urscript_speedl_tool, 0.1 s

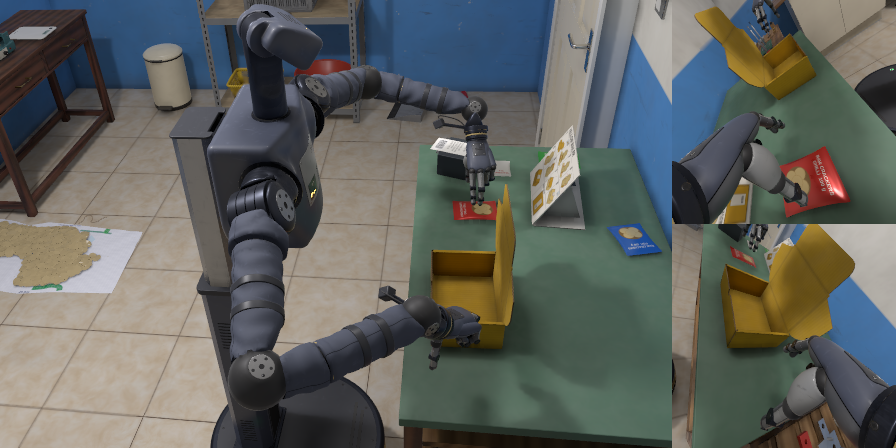R 176 1030 934, 6 100 6, 72 -9 69, 96, tips 15 -12 123, 23 106 124, 6 106 126, -10 40 66, -22 39 60. L 320 1071 1548, 0 100 -4, -4 4 100, 96, tips 15 12 123, 24 -105 124, 6 -106 125, -10 -40 66, -22 -40 60. Base. Camera 1987, -4 60 80, 100 6 0

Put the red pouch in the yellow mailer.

speedl(in_tool([0.000, 0.000, 0.000, 0.00, 0.00, 0.00]), a=5) # right
rq_move(2) # right
set_thumb([0.000, 0.000, 0.000]) # right
set_index([0.000, 0.000, 0.000]) # right
set_middle([0.000, 0.000, 0.000]) # right
set_ring([0.000, 0.000, 0.000]) # right
set_little([0.000, 0.000, 0.000]) # right
speedl(in_tool([-0.037, 0.056, 0.082, -0.03, 0.00, 0.34]), a=5) # left
rq_move(0) # left
set_thumb([0.000, 0.000, 0.000]) # left
set_index([0.000, 0.000, 0.000]) # left
set_middle([0.000, 0.000, 0.000]) # left
set_ring([0.000, 0.000, 0.000]) # left
set_little([0.000, 0.000, 0.000]) # left
set_base([0.000, 0.000, 0.00])
